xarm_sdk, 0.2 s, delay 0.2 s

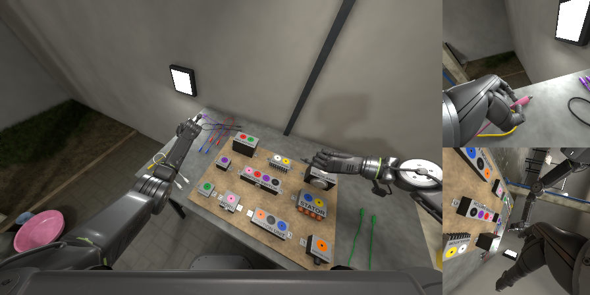R 423 -322 219, 85 16 -50, -19 98 0, 61, tips 13 -11 103, 13 89 104, 5 37 63, -9 34 56, -18 32 50. L 709 180 51, 46 -17 -87, -36 -93 -1, 1, tips 16 -29 91, 15 -49 92, 5 -37 53, -9 -36 47, -18 -35 42. Base. Head 0 50. Camera 130 -2 619, 64 0 -77, 0 -100 0
right.set_servo_cartesian([422.5, -321.8, 218.5, 180.0, 60.0, -169.2])
right.set_gripper_position(643)
right.move_thumb(12.7, -10.6, 103.2)
right.move_index(13.0, 88.8, 103.9)
right.move_middle(4.8, 37.0, 62.7)
right.move_ring(-8.6, 33.7, 55.9)
right.move_little(-18.1, 32.3, 50.4)
left.set_servo_cartesian([709.3, 179.6, 50.8, -179.3, -29.6, -21.7])
left.set_gripper_position(12)
left.move_thumb(15.5, -29.3, 90.9)
left.move_index(15.2, -48.7, 91.7)
left.move_middle(5.3, -37.4, 53.1)
left.move_ring(-8.8, -36.0, 47.1)
left.move_little(-18.4, -35.4, 42.4)
base.move(0.0, 0.0, 0.0)
head.move(0.1, 50.0)

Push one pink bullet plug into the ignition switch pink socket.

right.set_servo_cartesian([422.5, -321.9, 218.4, 180.0, 60.1, -169.2])
right.set_gripper_position(641)
right.move_thumb(12.5, -10.3, 103.3)
right.move_index(13.8, 89.0, 104.3)
right.move_middle(4.7, 36.4, 63.2)
right.move_ring(-8.6, 33.8, 55.8)
right.move_little(-17.9, 32.3, 50.4)
left.set_servo_cartesian([710.6, 163.7, 145.8, -167.8, -28.2, -38.6])
left.set_gripper_position(0)
left.move_thumb(16.5, -41.3, 84.8)
left.move_index(17.2, -38.7, 85.7)
left.move_middle(5.3, -37.5, 53.1)
left.move_ring(-9.0, -36.2, 47.0)
left.move_little(-18.1, -35.5, 42.3)
head.move(-0.1, 50.1)
